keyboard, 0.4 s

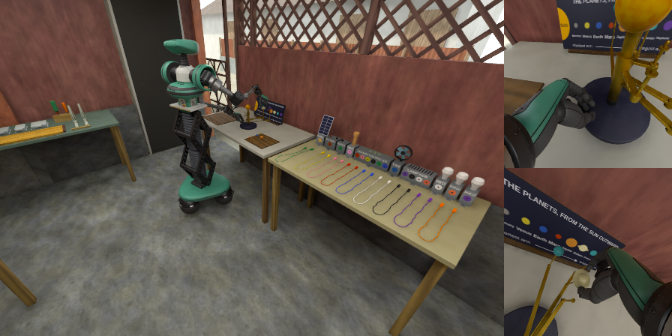R 112 664 2256, -2 100 2, 90 1 43, 24, tips 15 20 124, 15 74 126, 6 43 70, -10 40 61, -22 39 56. L -109 818 2218, 49 85 -20, -38 0 -93, 6, tips 15 -36 124, 24 -57 125, 6 -58 125, -10 -41 66, -22 -39 60. Base. Camera 1659, -1 53 85, 100 1 0

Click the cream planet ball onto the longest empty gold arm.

R> r8 x21 thumb 0 7 0 index 1 -11 0 L> z6
